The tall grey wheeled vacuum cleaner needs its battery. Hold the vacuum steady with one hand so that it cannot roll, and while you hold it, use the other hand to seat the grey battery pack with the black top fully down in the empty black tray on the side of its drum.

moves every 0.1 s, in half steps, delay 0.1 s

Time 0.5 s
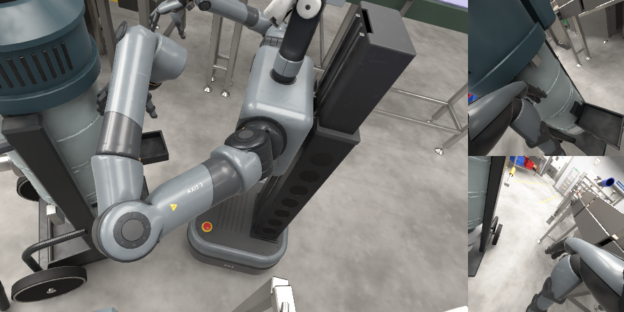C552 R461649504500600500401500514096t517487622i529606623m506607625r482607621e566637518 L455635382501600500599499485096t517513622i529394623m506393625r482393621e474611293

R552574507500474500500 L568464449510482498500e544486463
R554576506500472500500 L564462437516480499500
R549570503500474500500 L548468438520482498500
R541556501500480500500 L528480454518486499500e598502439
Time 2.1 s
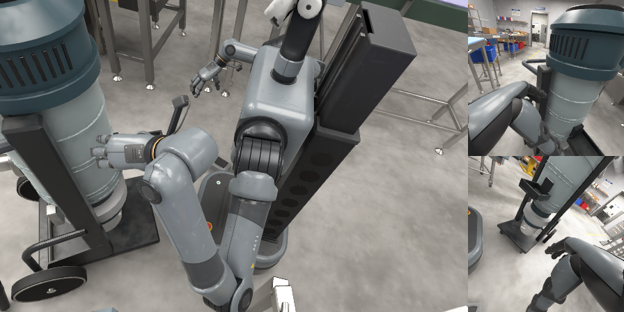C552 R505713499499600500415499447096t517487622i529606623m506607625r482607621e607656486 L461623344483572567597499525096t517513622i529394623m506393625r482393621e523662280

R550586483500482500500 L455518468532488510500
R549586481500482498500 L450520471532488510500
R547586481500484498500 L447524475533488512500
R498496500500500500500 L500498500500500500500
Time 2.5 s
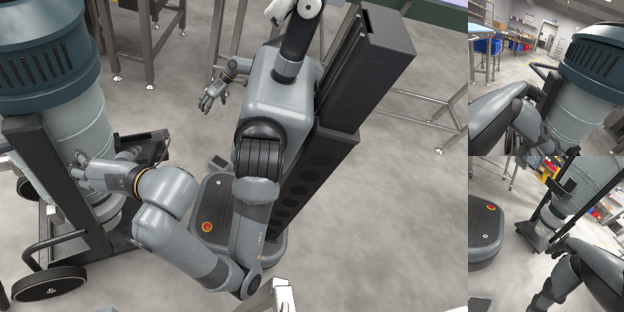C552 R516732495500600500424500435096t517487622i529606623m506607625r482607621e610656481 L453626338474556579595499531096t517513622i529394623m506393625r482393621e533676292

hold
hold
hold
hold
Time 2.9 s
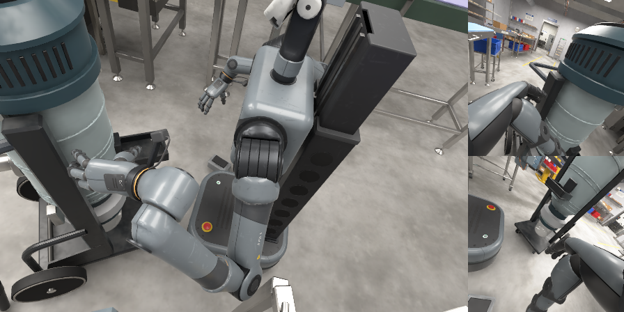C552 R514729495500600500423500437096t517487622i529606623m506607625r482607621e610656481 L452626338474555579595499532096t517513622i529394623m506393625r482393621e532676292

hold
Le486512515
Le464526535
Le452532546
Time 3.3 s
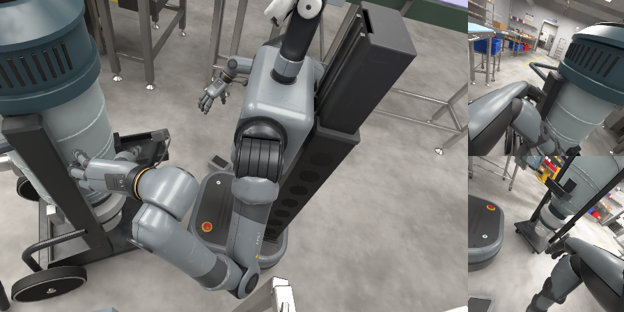C552 R514729496500600500423500437096t517487622i529606623m506607625r482607621e610656481 L452626338474555579595499532096t517513622i529394623m506393625r482393621e531677293

L500500500e448528548
Le457520541
hold
hold
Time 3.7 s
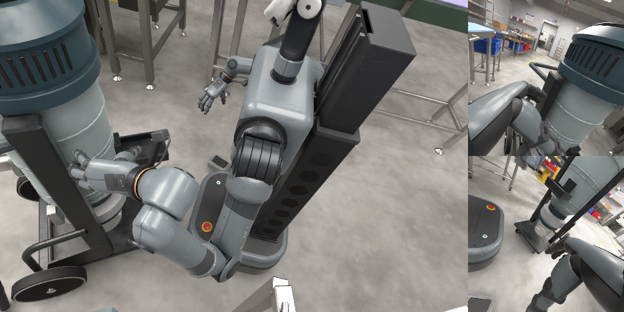C552 R514729496500600500423500437096t517487622i529606623m506607625r482607621e610656481 L452626338474555579595499532096t517513622i529394623m506393625r482393621e521683303

hold
R506514499500498500500 L483498495500498500500e501492486
R514532497500494500500 L461494487502494502500e503482471
R523546494500490500500 L439492479507490503500
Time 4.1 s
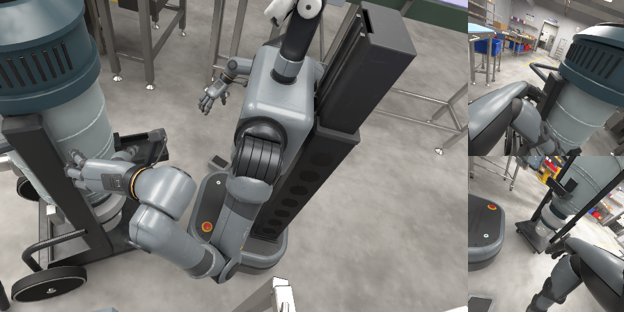C552 R515731496500600500423500436096t517487622i529606623m506607625r482607621e610656481 L450626337473555579594499533096t517513622i529394623m506393625r482393621e521682302

R531558492500486500500 L429498479511484504500
R539566491500482500500 L448528493516480507500
R543570490500480500500 L477558508520480510500
R544572488500482500500 L498578513525482516500e623552601
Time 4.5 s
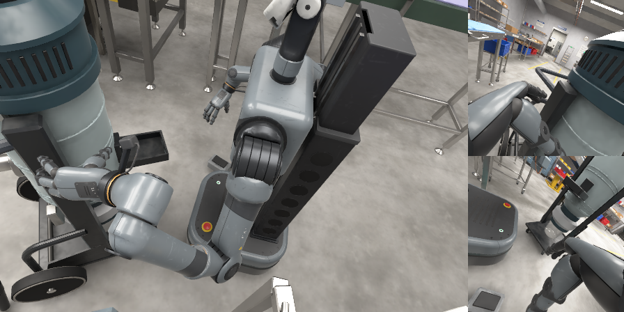C552 R523745494500600499432500427096t517487622i529606623m506607625r482607621e609657480 L437629335462547580590499543096t517513622i529394623m506393625r482393621e521682303

R542572486500486500500 L503584506530486517500e649528588
R536574487502488500500 L486578492530490517500e622504555
R530574486502488500500 L463566478530492517500e568494526
R524572487500490500500 L444552472530494517500e521496504
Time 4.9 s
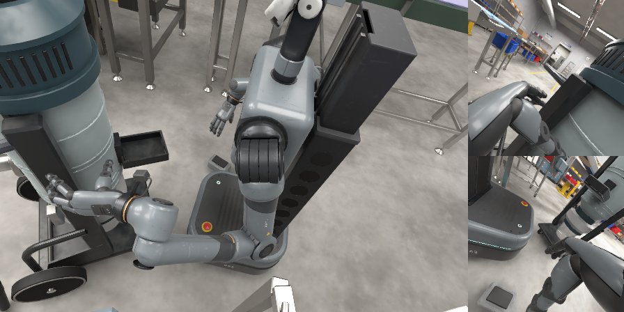C552 R532761491500600500440500420096t517487622i529606623m506607625r482607621e607661479 L435645335450524583586500552096t517513622i529394623m506393625r482393621e548689320

R521564492500492500500 L436536473528496517500e490500490
R515550495500494500500 L446522482521496514500e479502484
R507534497500496500500 L459512489514496510500e481500485
R504518499 L479504496e490498492
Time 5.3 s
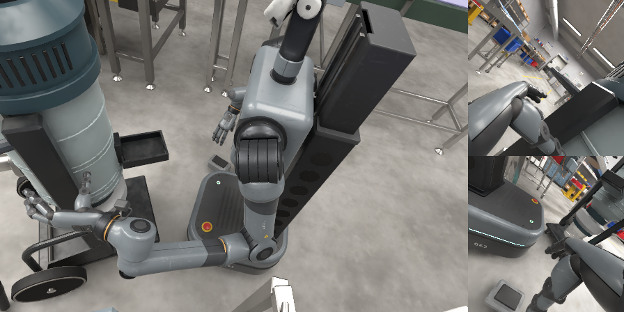C552 R535774489500600499445499417096t517487622i529606623m506607625r482607621e603667478 L422652330446503584584500554096t517513622i529394623m506393625r482393621e548688319

hold
hold
L500500500
R500500500
R500506500e500508498 L500506500e500508500
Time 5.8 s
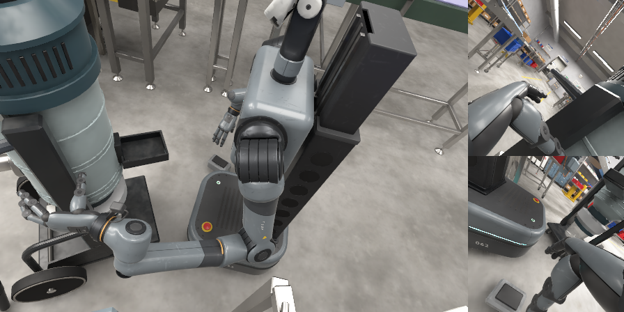C552 R536775489500600500445500416096t517487622i529606623m506607625r482607621e602668478 L421652330445501584584500555096t517513622i529394623m506393625r482393621e547688317

R500516500e500518498 L500516500e500518500
R500528500e500530500 L500530500e500530500
R500538500e500538500 L500540500e500538502
R500548500e496546501 L500548500e503542504
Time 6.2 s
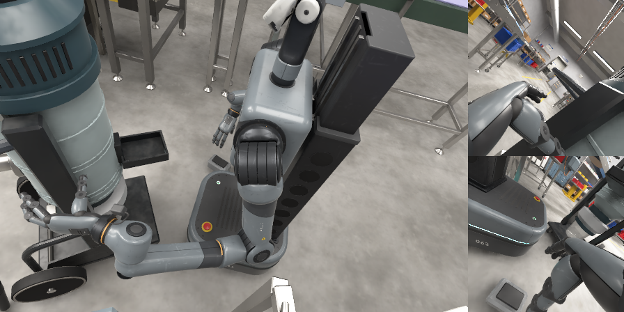C552 R536779489500600500445500416096t517487622i529606623m506607625r482607621e601671478 L421656330445501584584500555096t517513622i529394623m506393625r482393621e547692318

R500552500e494546499 L500550500e503542506
R500546498e498542500 L500546500e501540504
R500540498e500540500 L500540500e500540500
R500536500e502538500 L500536500e500540498
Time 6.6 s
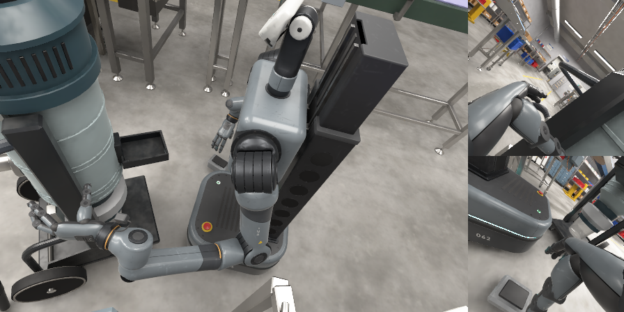C552 R536790489500600500445500416096t517487622i529606623m506607625r482607621e601681478 L421667330445501584584500555096t517513622i529394623m506393625r482393621e547701319

R500536502e502538500 L500536500e500540498
R500540502e500540500 L500540500e500540500
R500542500e500540500 L500542500e500540500
R500540498e500540500 L500540500e500540500
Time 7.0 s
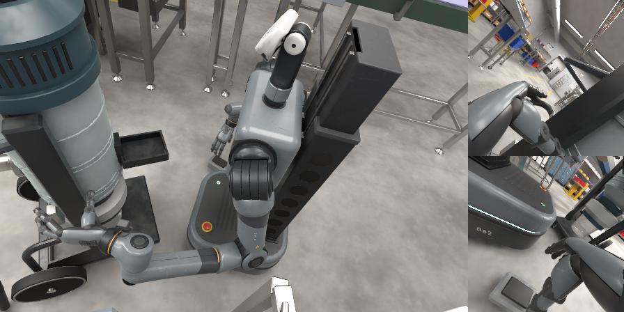C552 R536798489500600500445500416096t517487622i529606623m506607625r482607621e601690478 L421676330445501584584500555096t517513622i529394623m506393625r482393621e547710319

R500538500e500540500 L500538500e500540500
R500538500e500540500 L500538500e500540498
R500538500e500540500 L500538500e500540498
R500540500e500540500 L500540500e500540500
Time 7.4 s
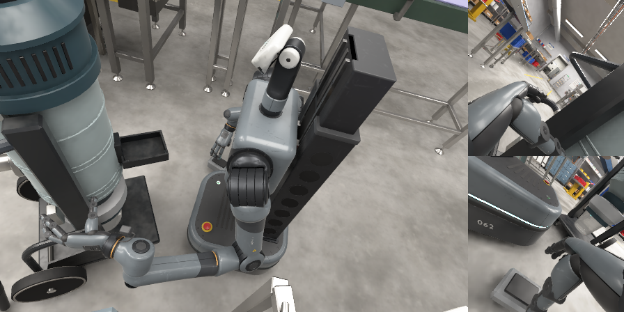C552 R536807489500600500445500416096t517487622i529606623m506607625r482607621e601699478 L421685330445501584584500555096t517513622i529394623m506393625r482393621e547719319

R500540500e500540500 L500540500e500540500
R500536500e502538500 L500536500e500540498
R500528500e506534501 L500528500e497538493
R500516500e506522501 L500516500e497526493
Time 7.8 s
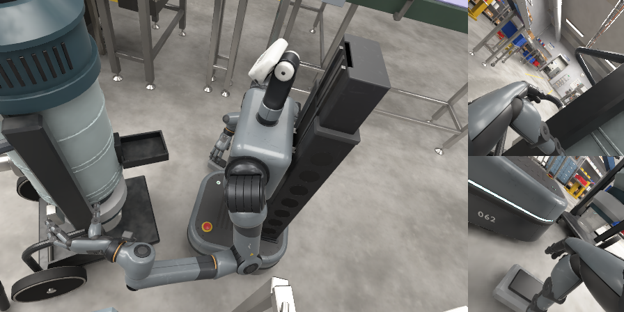C552 R536816489500600500445500416096t517487622i529606623m506607625r482607621e601708478 L421693330445501584584500555096t517513622i529394623m506393625r482393621e547728318

hold
hold
hold
hold
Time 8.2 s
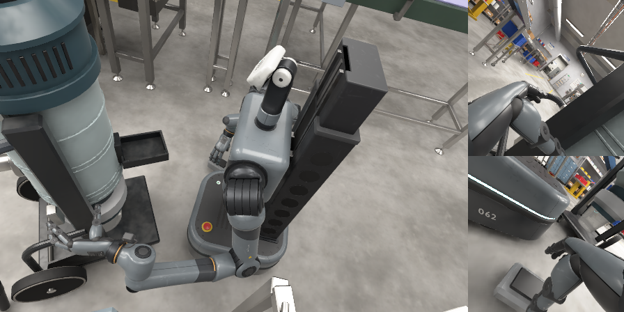C552 R536818489500600500445500416096t517487622i529606623m506607625r482607621e602710478 L421695330445501584584500555096t517513622i529394623m506393625r482393621e547731317

hold
R500522502 L492500514502500500500
R501544506502498500500 L485500529
R503560506 L477498543
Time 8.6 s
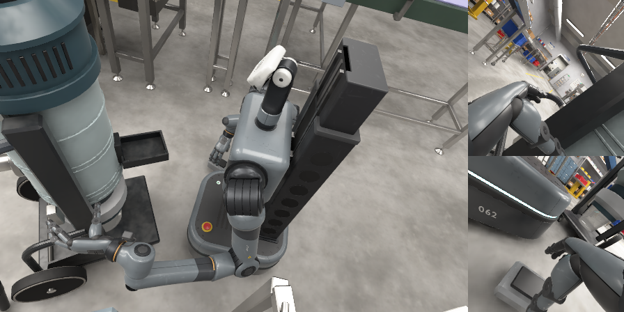C552 R536821490500600500445500416096t517487622i529606623m506607625r482607621e601711478 L420695332445500584584500555096t517513622i529394623m506393625r482393621e546731318

R503566506 L474498548
R500566502 L472498546
R500560500 L473500540e475504498
R500546500 L480500532e482500489
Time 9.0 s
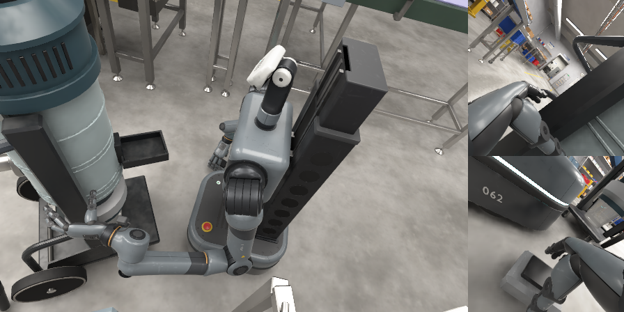C552 R536835490500600500446500416096t517487622i529606623m506607625r482607621e591719477 L414695342445500584584500555096t517513622i529394623m506393625r482393621e541732319

R500534500 L486500523e487496486
R500518500 L492500512e492498491
R500506500
hold
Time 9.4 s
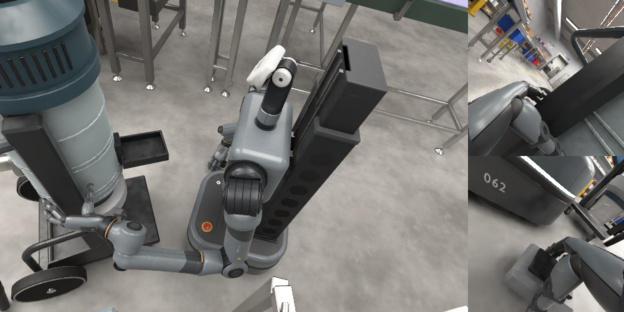C552 R536841491500600500446500416096t517487622i529606623m506607625r482607621e585723477 L411695346445500584584500555096t517513622i529394623m506393625r482393621e538732317

hold
Rt500504501i500496501m500495500r500495500 Lt500496501i500504501m500505500r500505500
hold
Ri500495501m500495500r500495500 Li500505501m500505500r500505500
Rt500506501i499494500m500495500r500495500 Lt500493501i499506500m500505500r500505500
Rt500508501m500495500r500495500 Lt500492501m500505500r500505500
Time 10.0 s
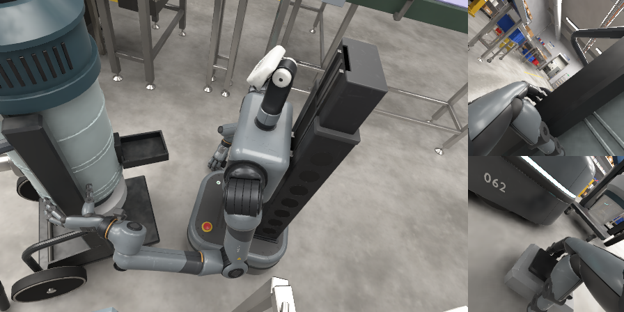C552 R536842491500600501446500416095t517491623i529601625m506602625r483602621e585723477 L411695346445500584584500555094t517509623i529399625m506398625r482398621e538732317

Rt500502501i500496500m500495500r500495500 Li500504500m500505500r500505500
Ri500495500m500495500r500495500 Lt500496500i500505500m500505500r500505500
Ri499495500m500495500r500495500 Lt500497500i499505500m500505500r500505500
Rt500502500i500495500m500495500r500495500 Lt500497500i500505500m500505500r500505500
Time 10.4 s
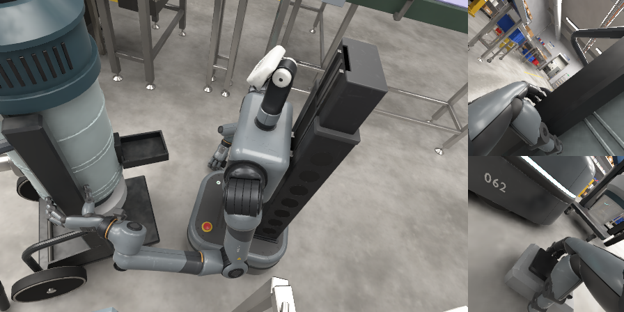C552 R536841491500600501446500416087t517492623i528594625m506596625r483595621e585723477 L411695346445500584584500555079t517501624i528406625m506404624r483405621e538732317

Rt500502500i500501500m500495500r500495500 Lt500496500i500505500m500505500r500505500
Rt500502501i500499500m500499500r500499500 Li499505500m500505500r500505500
Rt500516503i499491501m500497500r500498500 Lt500497500i500499500m500505500r500505500
Rt501532503i499483500m500493499r500496500 Lt500502500i500499500m500505500r500501500
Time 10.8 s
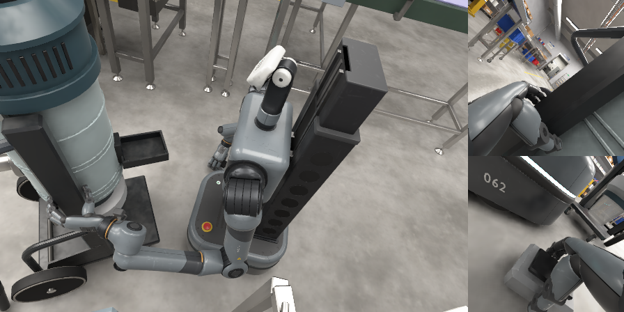C552 R536842490500600500446500416084t517491623i528593625m506592625r483591621e585723477 L411695346445500584584500555070t517497624i527411625m506411625r484411621e538732317

Rt501544501i498477499m500489499r500494500 Lt500493500i500506500m500501500r500501500
Ri498476499m500488499r500493500 Lt501477499i499514500m500505499r500503500
R500500498500500498500t501536500m500487499r501492500 Lt502463496i498521499m500509499r500505500
R498494498 Lt502461494i498522498m500511498r500506500
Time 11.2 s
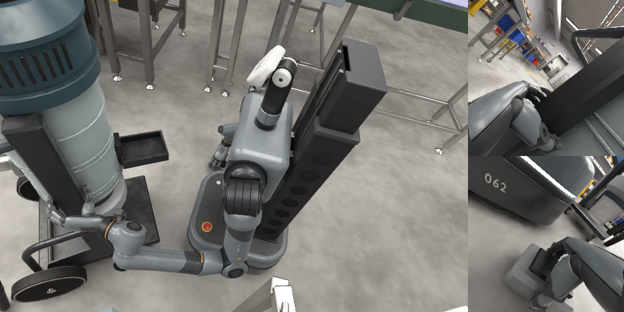C552 R536841491500600500446500416076t517499625i528591625m506592624r483592621e585723477 L411695346445500584584500555067t517496624i527412624m506412625r484411621e538732317

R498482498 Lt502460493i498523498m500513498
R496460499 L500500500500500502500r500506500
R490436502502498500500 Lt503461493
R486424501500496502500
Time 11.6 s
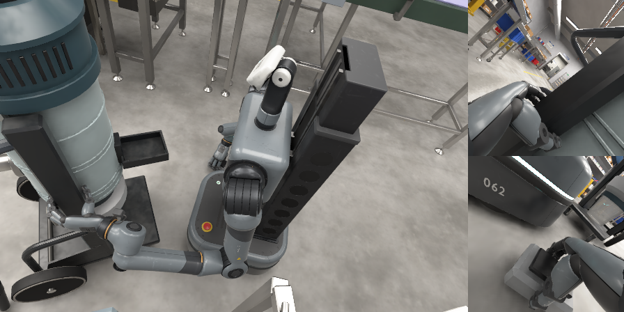C552 R536838490501600500446500416075t517500625i528591625m506592625r483592621e588721477 L411695346446500584584500554066t517495624i527413624m506413624r484412621e538732316

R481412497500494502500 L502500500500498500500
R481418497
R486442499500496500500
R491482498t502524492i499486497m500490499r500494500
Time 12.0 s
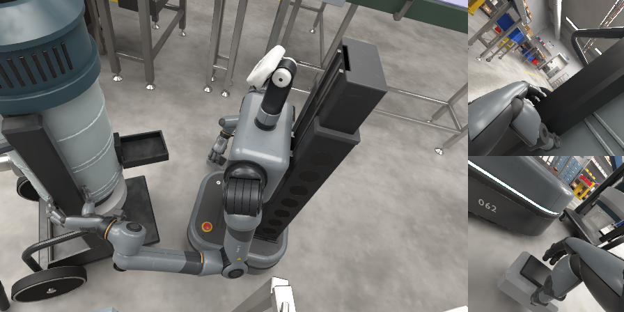C552 R532821490500600501449501414043t517519626i526575625m506583624r484586621e598713479 L411695346446500584584500554065t517495624i527413624m506413624r484412621e538732316

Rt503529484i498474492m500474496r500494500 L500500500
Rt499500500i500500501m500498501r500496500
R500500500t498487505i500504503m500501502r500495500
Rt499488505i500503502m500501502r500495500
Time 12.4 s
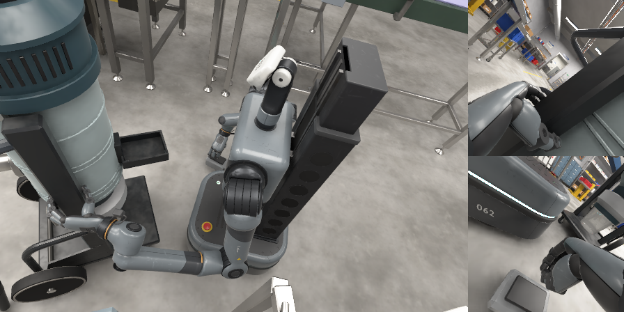C552 R531818490500600500450500414000t518546618i524557622m506564622r485579621e598712480 L411695346446500584584500554065t517495624i527413624m506413624r484412621e538732316

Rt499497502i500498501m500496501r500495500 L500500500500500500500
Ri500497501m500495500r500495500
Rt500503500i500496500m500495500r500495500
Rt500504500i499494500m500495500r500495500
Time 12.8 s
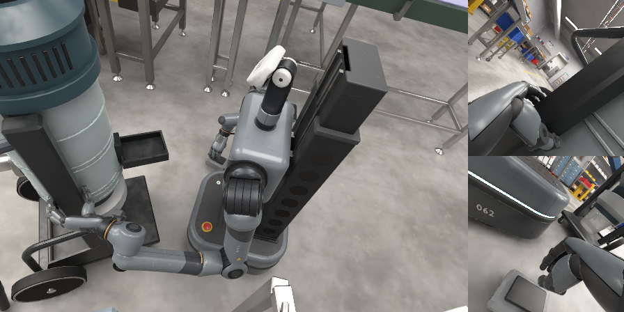C552 R531818490500600500450500414011t517535624i525560625m506566625r485573621e598712480 L411695346446500584584500554065t517495624i527413625m506413624r484412621e538732316

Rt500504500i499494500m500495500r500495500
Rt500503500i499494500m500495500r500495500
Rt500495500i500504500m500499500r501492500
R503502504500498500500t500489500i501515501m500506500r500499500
